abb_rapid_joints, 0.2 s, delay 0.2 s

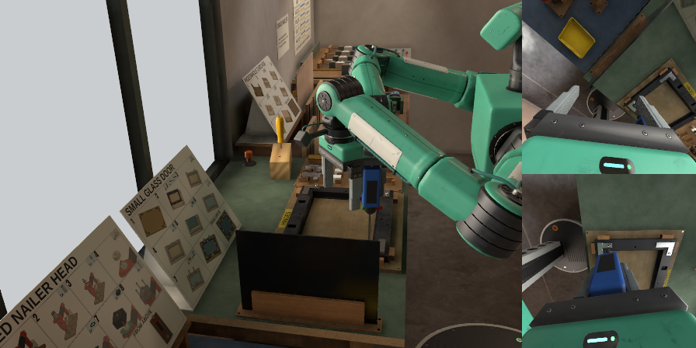R joints 108 -6 -92 94 -73 86 -1, 414 182 206, 1 -1 -100, 99 17 1, 42. L joints 118 74 -91 111 -72 111 -105, 462 421 308, -1 0 -100, 56 -83 0, 110. Torso joints 572. Base. Camera 342 1461 821, 25 -88 -41, -97 -25 -6
T_ROB_R: MoveAbsJ [107.7,-6.3,-91.5,93.6,-73.2,86.3,-0.6], vmax, fine, tool0;
T_ROB_R: g_MoveTo 41.8;
T_ROB_L: MoveAbsJ [117.7,73.7,-90.7,111.2,-72.4,111.2,-105.4], vmax, fine, tool0;
T_ROB_L: g_MoveTo 110.0;
Set_torso [571.7];
Set_base [0.0,0.0,0.0];

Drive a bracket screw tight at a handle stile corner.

T_ROB_R: MoveAbsJ [107.2,-6.4,-92.0,93.7,-73.7,85.9,-0.4], vmax, fine, tool0;
T_ROB_R: g_MoveTo 31.4;
Set_base [0.2,0.1,0.0];
